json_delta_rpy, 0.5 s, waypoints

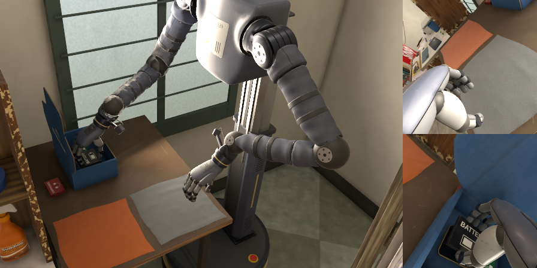R 533 -133 77, 1 -4 -100, 100 1 1, 55, tips 14 9 124, 21 79 125, 4 79 126, -13 78 121, -28 75 109. L 272 209 91, 2 3 -100, -99 16 -2, 50, tips 15 -14 124, 21 -79 126, 4 -79 126, -12 -80 122, -27 -82 109. Base. Camera 822 1012 1086, -44 -66 -61, -86 51 7

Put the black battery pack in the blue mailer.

{"right": {"position": {"x": -2.0, "y": 1.6, "z": -48.0}, "rotation": {"roll": 0.0, "pitch": -0.2, "yaw": -0.1}, "grip": 0.42, "thumb": {"thumb_x": -0.2, "thumb_y": 19.0, "thumb_z": -2.0}, "index": {"index_x": -0.4, "index_y": -9.5, "index_z": -1.2}, "middle": {"middle_x": 0.3, "middle_y": -8.1, "middle_z": -2.0}, "ring": {"ring_x": 0.1, "ring_y": -1.3, "ring_z": -0.5}, "little": {"little_x": 0.1, "little_y": -0.1, "little_z": 0.0}}, "left": {"position": {"x": -0.2, "y": 0.3, "z": -0.1}, "thumb": {"thumb_x": 0.2, "thumb_y": -0.4, "thumb_z": 0.0}, "index": {"index_x": 0.0, "index_y": 0.0, "index_z": -0.2}, "middle": {"middle_x": 0.0, "middle_y": 0.5, "middle_z": -0.5}, "ring": {"ring_x": -0.1, "ring_y": -0.6, "ring_z": 0.0}}}
